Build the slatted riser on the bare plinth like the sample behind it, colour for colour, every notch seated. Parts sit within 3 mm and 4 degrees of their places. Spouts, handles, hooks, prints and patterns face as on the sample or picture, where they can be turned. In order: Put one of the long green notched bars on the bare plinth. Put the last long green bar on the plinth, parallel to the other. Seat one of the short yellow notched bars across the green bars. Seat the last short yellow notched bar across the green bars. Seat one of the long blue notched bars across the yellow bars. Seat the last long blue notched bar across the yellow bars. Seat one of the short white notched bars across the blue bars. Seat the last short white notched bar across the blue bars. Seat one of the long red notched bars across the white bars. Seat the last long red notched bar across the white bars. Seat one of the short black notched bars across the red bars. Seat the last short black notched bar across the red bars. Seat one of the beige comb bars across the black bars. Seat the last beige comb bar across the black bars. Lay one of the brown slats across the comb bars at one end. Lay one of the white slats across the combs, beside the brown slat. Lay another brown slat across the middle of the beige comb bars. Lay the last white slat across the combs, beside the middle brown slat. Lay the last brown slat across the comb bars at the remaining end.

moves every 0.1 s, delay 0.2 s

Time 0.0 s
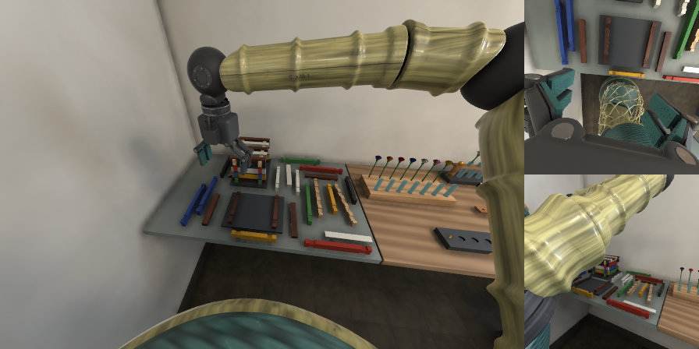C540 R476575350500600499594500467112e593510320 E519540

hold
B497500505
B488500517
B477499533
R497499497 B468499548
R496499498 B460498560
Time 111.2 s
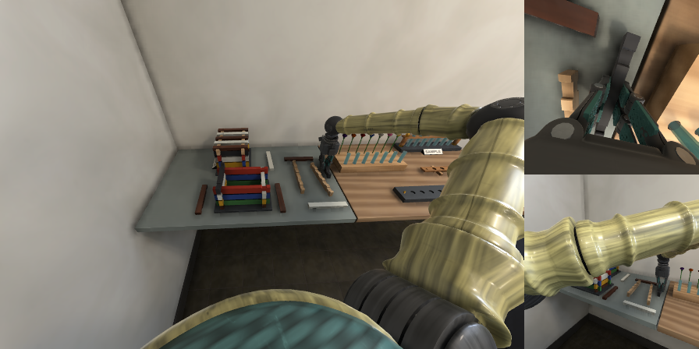C541 R590649440504600500600496502016e641545343 E474541

hold
R500500500
hold
R500491500
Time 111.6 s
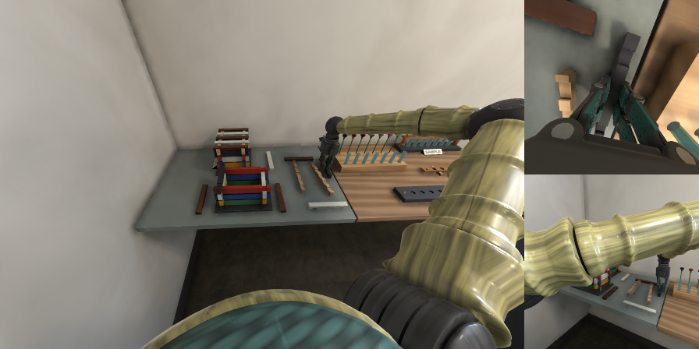C541 R591649441504600500600496502016e642545343 E474541

R499479500e502492495
R492469495e502488493
R482465489
R471466483500500500500
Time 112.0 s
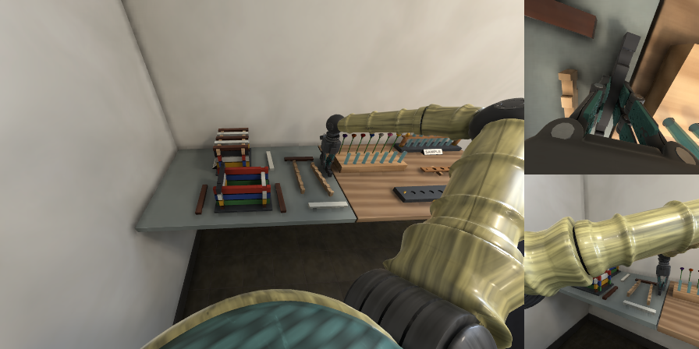C541 R590644440504600500600496502016e642542341 E474541

R463470479
R458474475
R455477474
R455479474500500501500
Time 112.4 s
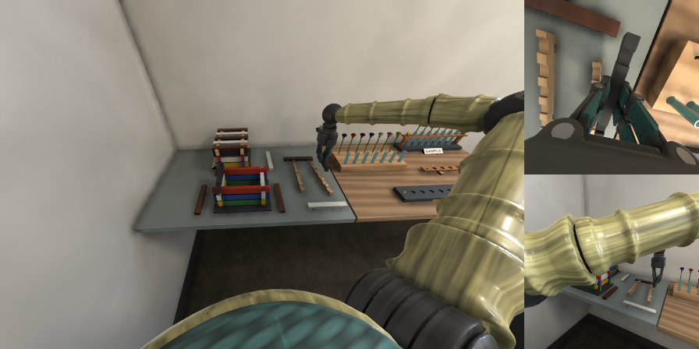C541 R576631433503600500600496502016e639536338 E474541

R455482474
R457485474499499501500
R457486474
R458488475499500502500e484482505
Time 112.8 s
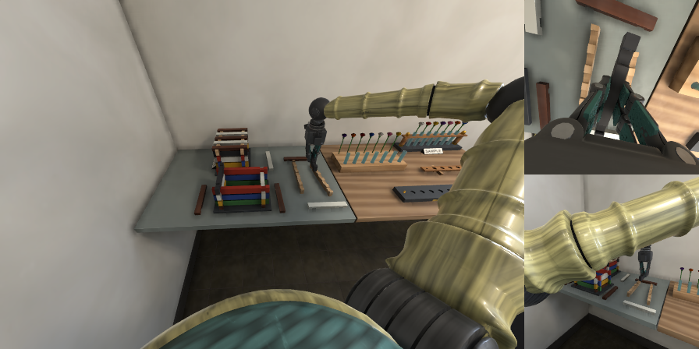C541 R558622422503600501600497502016e636528340 E474541

R459490476
R457490475
R455489473500499501500
R454490472
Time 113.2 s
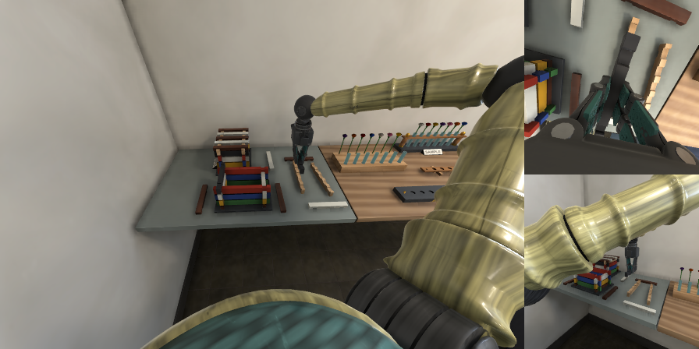C541 R540617412502600500600498502016e628520343 E474541

R455492473
R455495474499500502500
R455498474
R460501476e471485509
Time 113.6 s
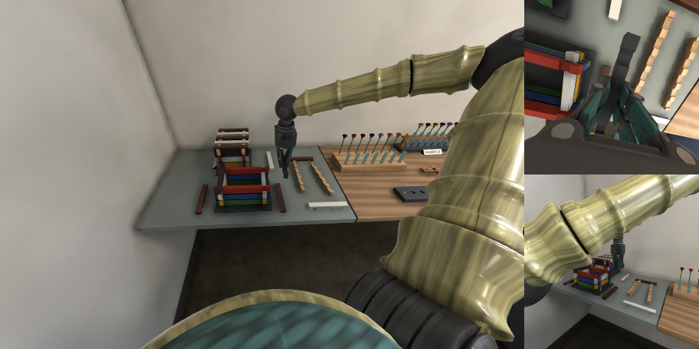C541 R521613400502600501600498503016e617511347 E474541

R469505482500499501500e475488508
R480507489
R490508494
R496506498
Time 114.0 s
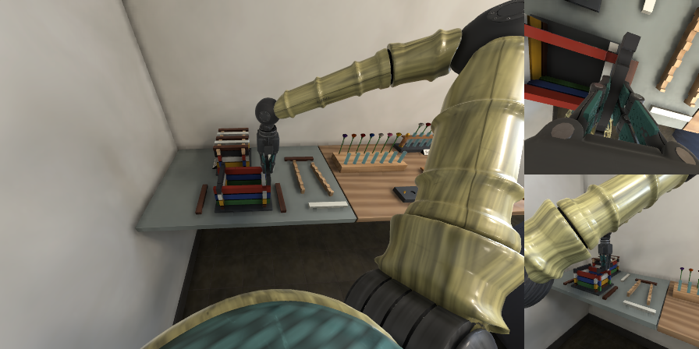C541 R506614392501600500600499504016e607506351 E474541

hold
hold
R500503500
R500506501
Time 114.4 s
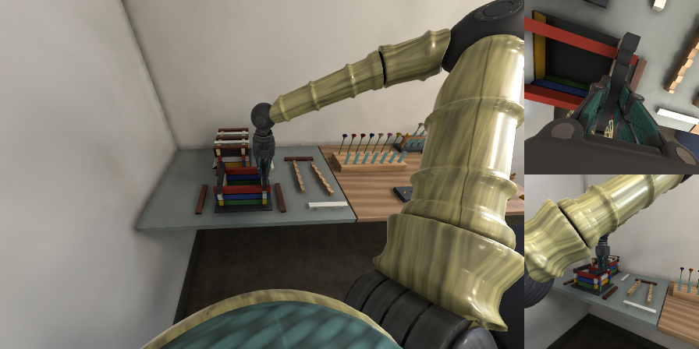C541 R504617391500600500600500504016e605507351 E474541

R499509501
R499509500
R499509499
R500507499
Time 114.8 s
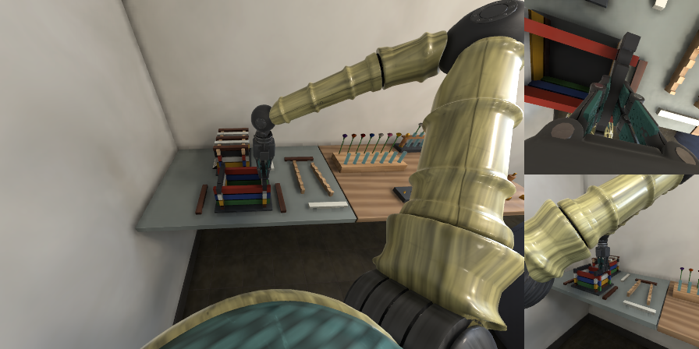C541 R504620391500600500600500504016e604508353 E474541

R500504500
R500502500
hold
hold
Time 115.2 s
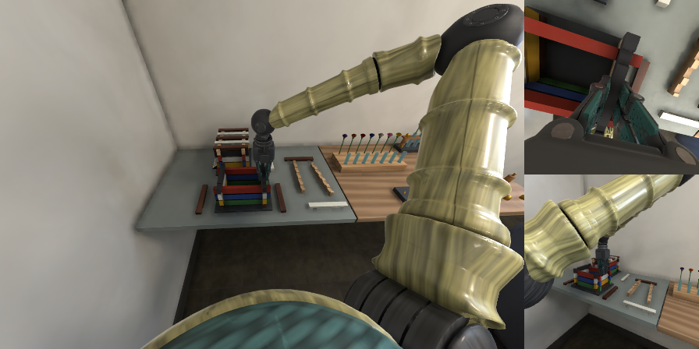C541 R504622391500600500600500504015e604508354 E474541

R500502500500500500512
hold
hold
hold
R500492500
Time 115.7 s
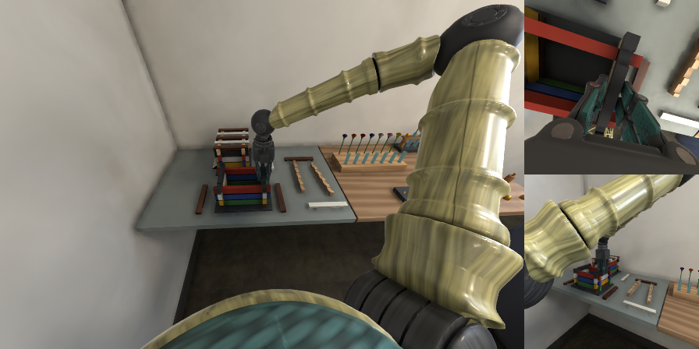C541 R504622391500600500600500504028e604508354 E474541

R501480500
R509473505500500500510
R521475513
R533486520
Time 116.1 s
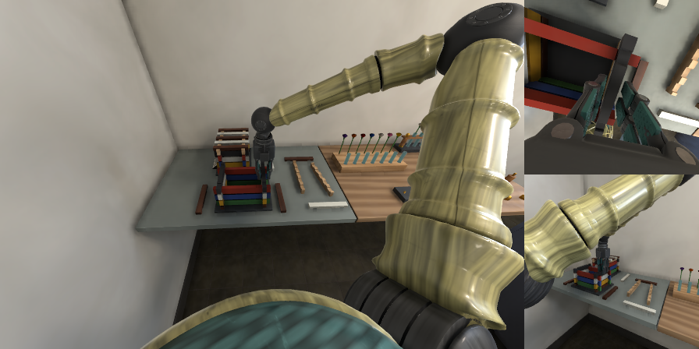C541 R505617391500600500600500504028e607507351 E474541

R540500525e530515490
R543511527e528518492
R542518526
R541523526
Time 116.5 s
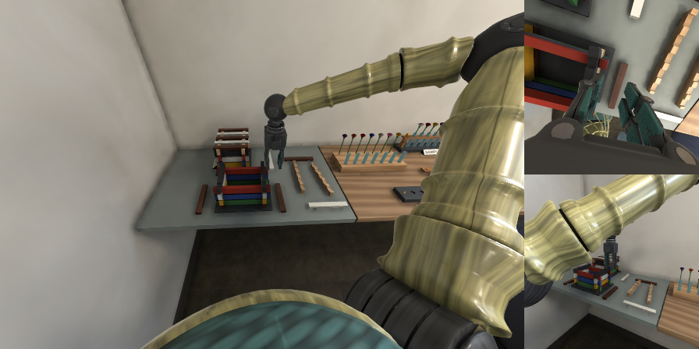C541 R520613400499600500600501504038e620514346 E474541

R541527525
R539530524
R537533523
R531532519
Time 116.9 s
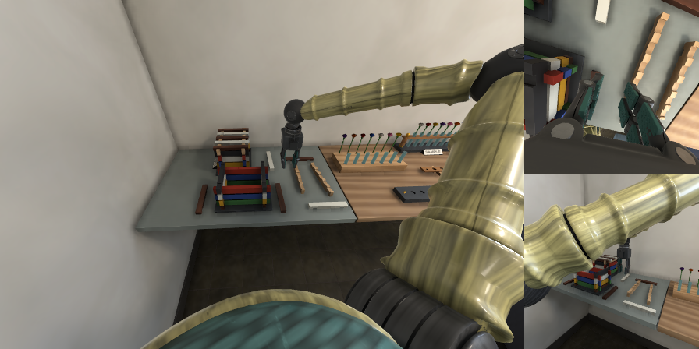C541 R538623411499600499600501504038e630525345 E474541

R523529514
R514524508
R506516504
R501508501
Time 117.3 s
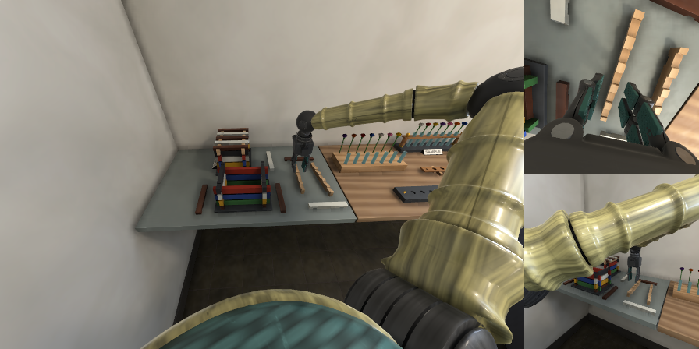C541 R550637419500600499600500504038e633532346 E474541

R500503500501501500500
hold
hold
hold
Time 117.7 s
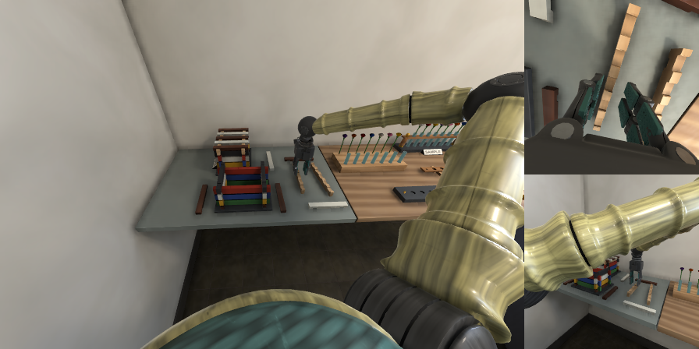C541 R551640419500600500600500503038e633533346 E474541

hold
R499499499
R498499499
hold
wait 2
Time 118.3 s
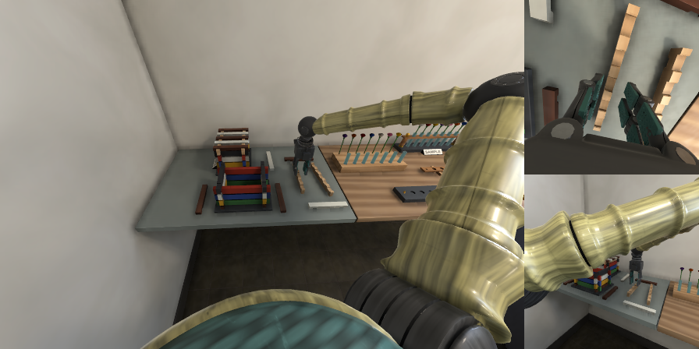C541 R551640419500600500600500503038e633533346 E474541

R498505502
R496510503500499500500
R496514503
R499514501
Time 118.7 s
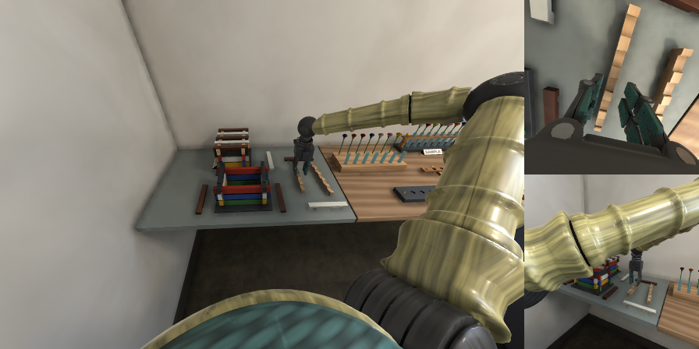C541 R550641420500600500600500503038e632533348 E474541

R500514499
R500513499500500500471
R499508500
hold
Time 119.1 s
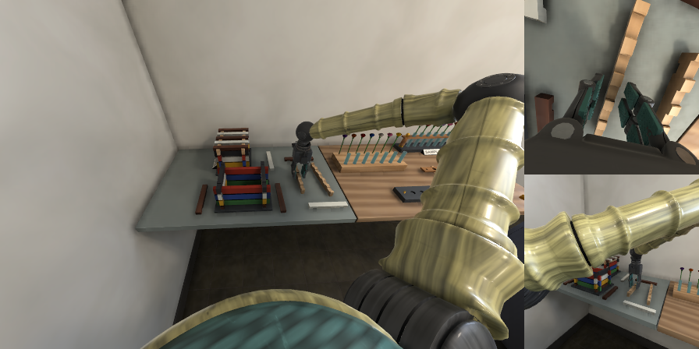C541 R550648420500600500600500504038e630535350 E474541

R500500499
hold
hold
hold
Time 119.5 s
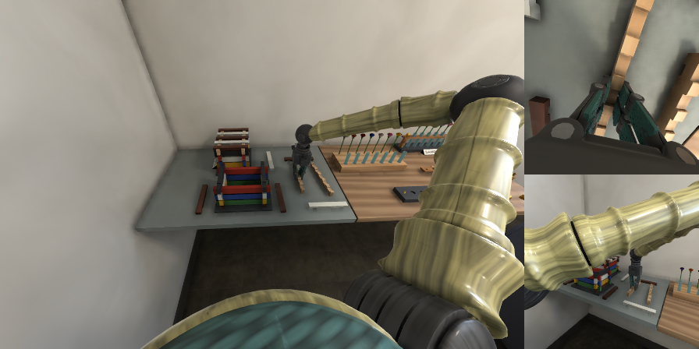C541 R550649420500600500600500504016e630535350 E474541

hold
R500486499
R499473499500501500500e503489492
R496462499500506500500
R492458498500511499500
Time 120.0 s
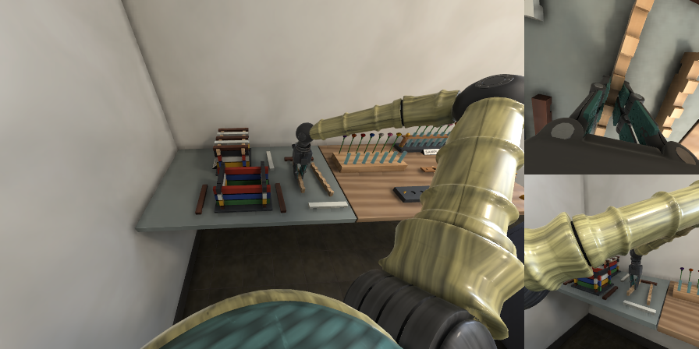C541 R550644420500600500600500503016e631533348 E474541

R488460497500515500500
R486465496500518500500
R482469496499518500500
R478471495499518500500
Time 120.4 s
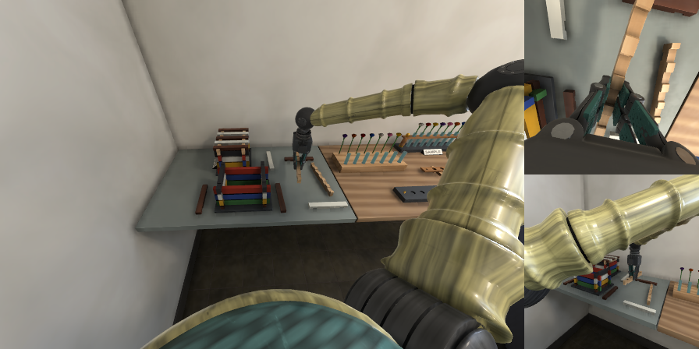C541 R546627419500600500598500482016e630525345 E474541

R475474494500518500500
R473476493500518500500
R472478493500518500500
R471480493500518500500
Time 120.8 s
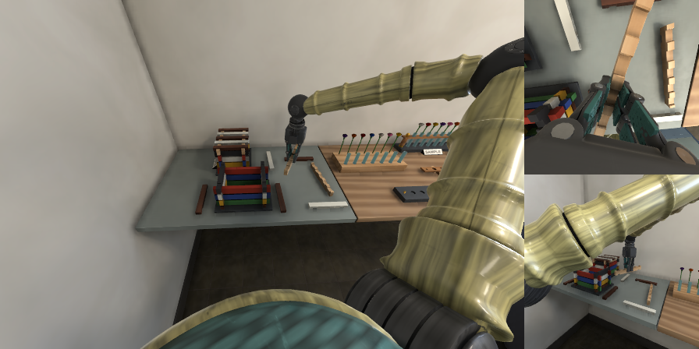C541 R535616417500600500590500456016e623516346 E474541

R469482492500519500500e474476502
R468484492500518500500e472476502
R467486492500518501500e472478502
R467488492500518501500
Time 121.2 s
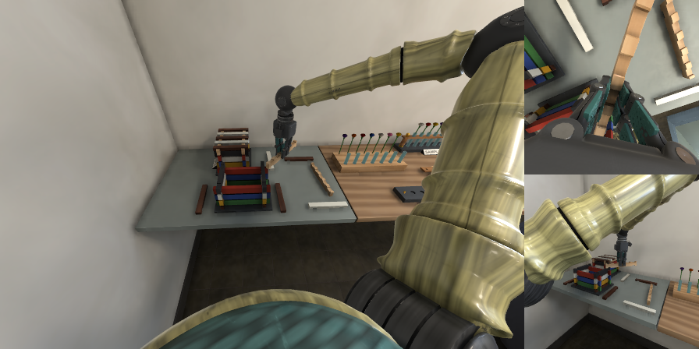C541 R522608414501600500574500433016e611506347 E474541

R467490492500518500500
R466492492500518500500
R465494491500518500500
R465495491500518501500
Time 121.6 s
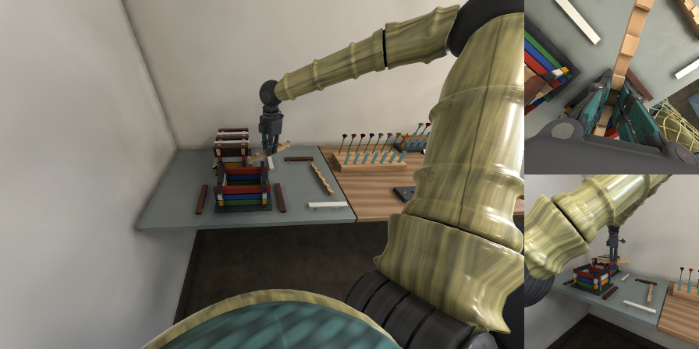C541 R508604411501600500553500415016e598497348 E474541

R466498491500518501500e466485501
R466500492500518500500e463485500
R466504492500518500500e463488502
R467508492500518501500e464491503
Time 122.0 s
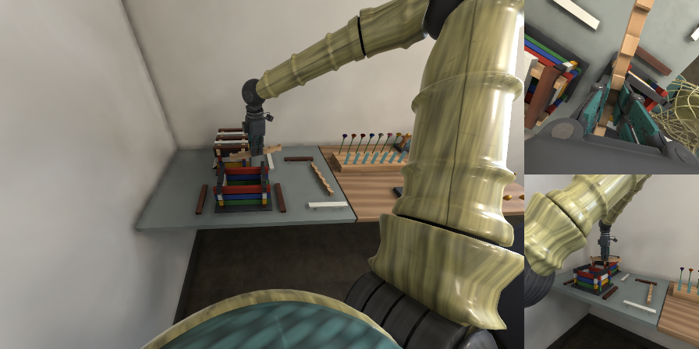C541 R493603407500600500528500404016e582491349 E474541

R475513494500515501500
R482515496500511500500
R490513497500507500500
R496510498
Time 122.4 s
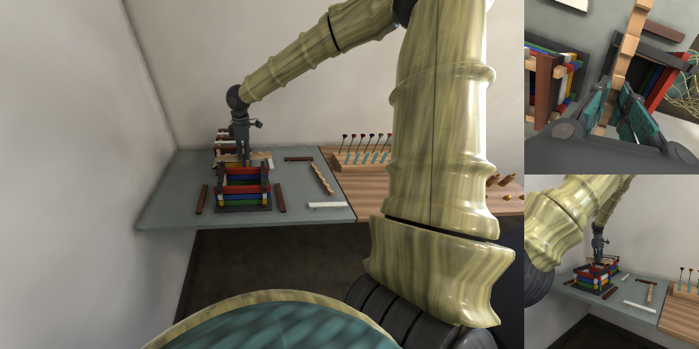C541 R482608405500600500505500400016e569488351 E474541

R499505499
hold
hold
hold
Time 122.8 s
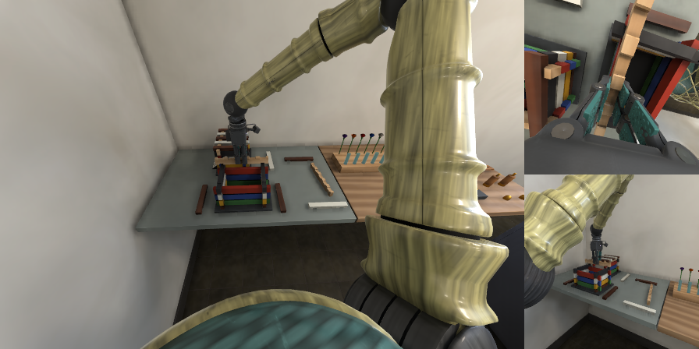C541 R480611405500600500503500400016e567489352 E474541

R500503500
R501507500500499500500
R501510499
R500510499
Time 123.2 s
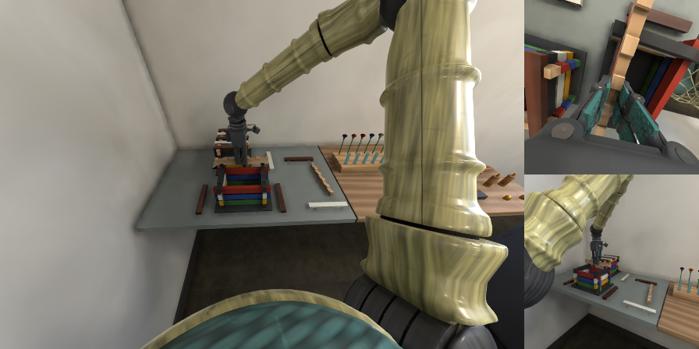C541 R481613405500600500503500400016e567489352 E474541

R499509499
R499507500
R500504500
hold
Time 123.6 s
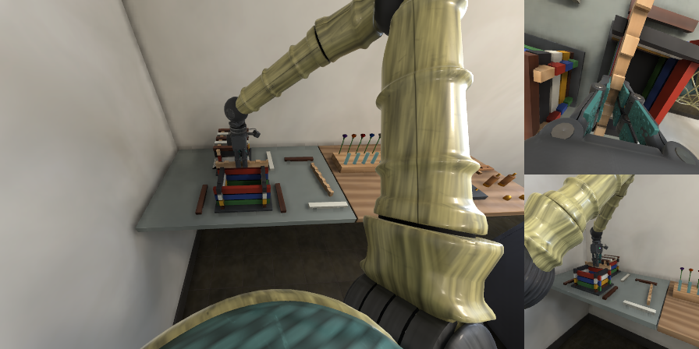C541 R481617405500600500504500400016e566491354 E474541

hold
R500501500500500500512
hold
hold
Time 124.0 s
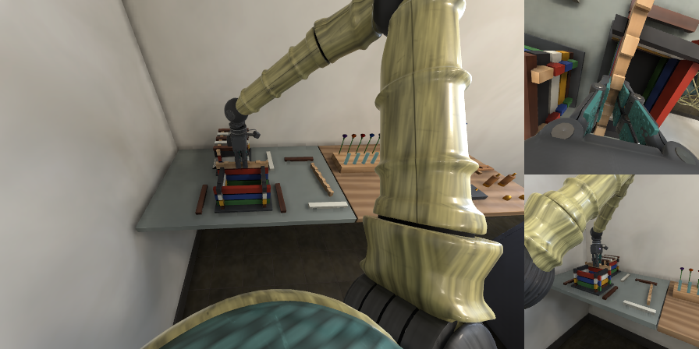C541 R481617405500600500504500400018e565491354 E474541

hold
R501492500500499500500
R504480500500497500500e510493492
R513472501500492500510e522493489
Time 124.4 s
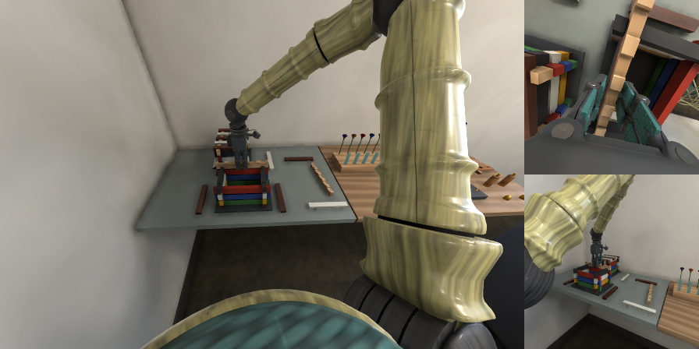C541 R481616405500600500504500400028e566491354 E474541

R525472502500486500500e535498490
R534479504500483500500e543504492
R539488505500481500500e545509493
R541495505500481500500e544513494
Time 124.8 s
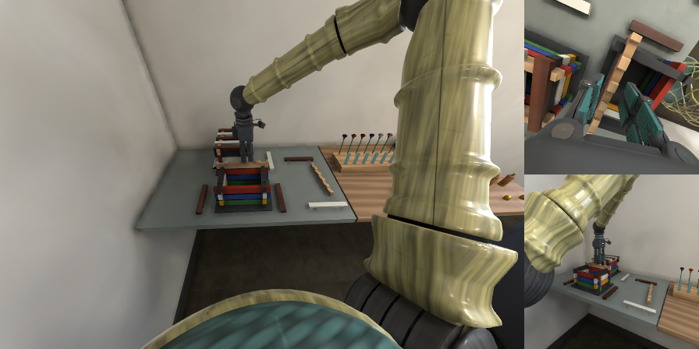C541 R490605406500600500522500402038e580490349 E474541

R541499504500481499500e543515494
R541502504500481499500e541517495
R541506505500481499500e541518494
R541507505500481500500e539520494
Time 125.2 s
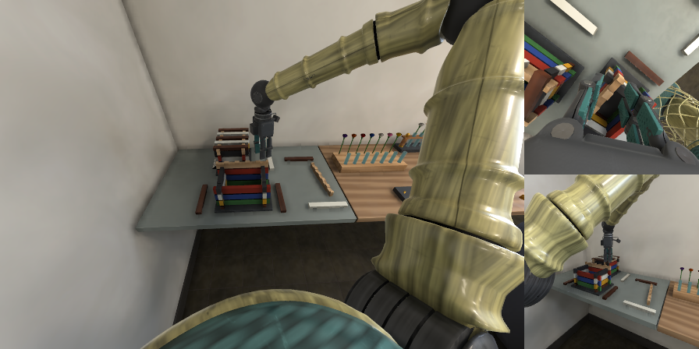C541 R508604408500600500549500413038e599496346 E474541

R541509504500481499500
R541510504500481499500
R539512504500482499500
R539513505500482499500
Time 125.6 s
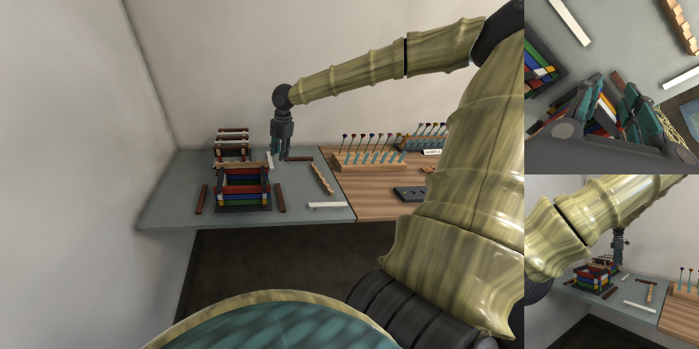C541 R526608410500600500572500431038e617506343 E474541

R539513504500481499500
R539514504500481500500
R538516504500481500500
R537517504500481499500e527526489
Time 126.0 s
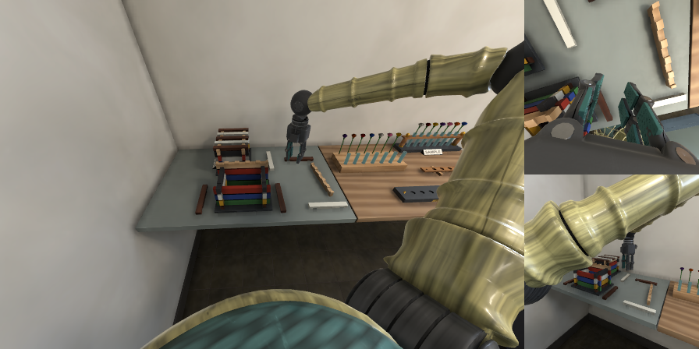C541 R544614411499600500589501454038e632518339 E474541

R537518504500482499500e524525489
R536519504500482499500
R536520504501481499500
R535522504501481499500
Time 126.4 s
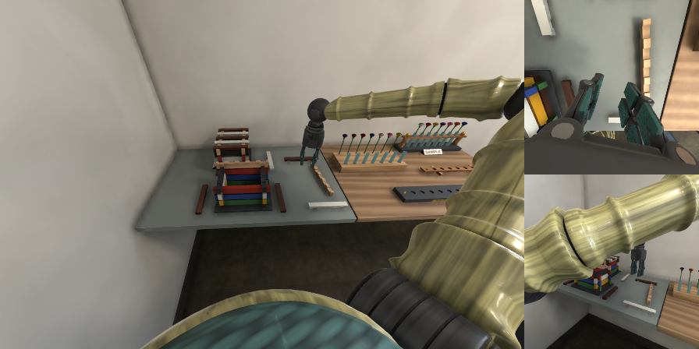C541 R560622413499600500598501480038e644531334 E474541

R533524504500481499500
R528524503500483499500
R522524502500486499500
R514519501500490499500
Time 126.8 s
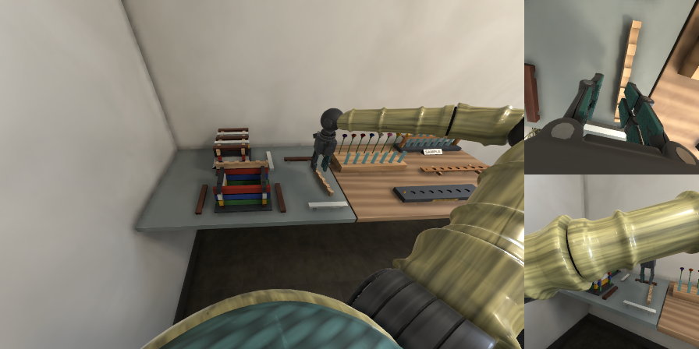C541 R574633415499600500600501509038e653546329 E474541

R507514501
R501508500501498500500
hold
R499499499
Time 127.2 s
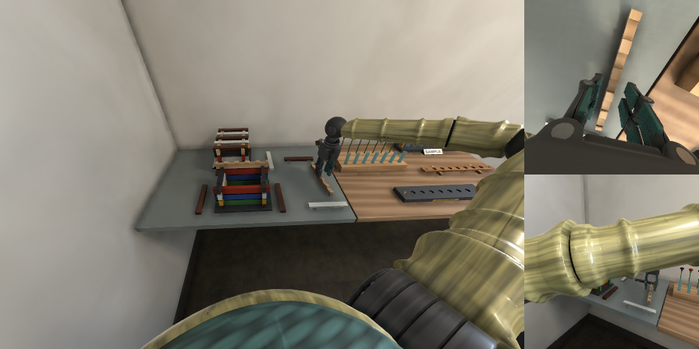C541 R578640415500600500598500518038e655550327 E474541

hold
hold
R499511501
R500521502
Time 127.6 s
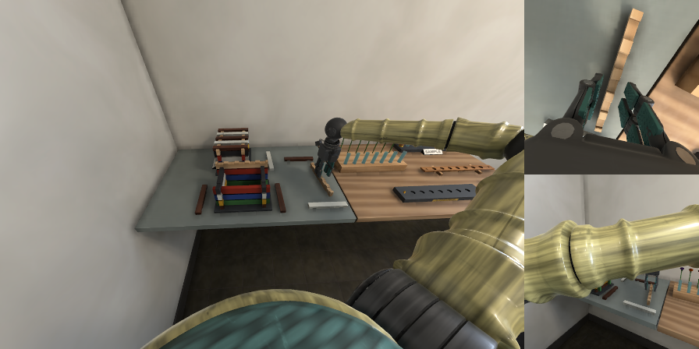C541 R578640415500600500598500519038e655551328 E474541

R501523502
R500516501500501500471
R499509499
hold
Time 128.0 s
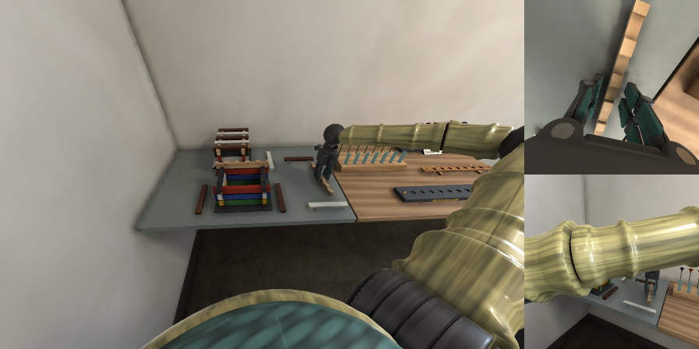C541 R578648416500600500598500518037e653551330 E474541

hold
hold
hold
hold
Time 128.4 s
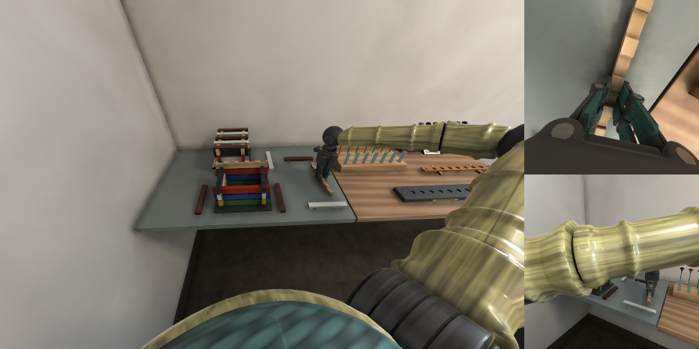C541 R578649415500600500598500518016e653551330 E474541

hold
hold
hold
hold
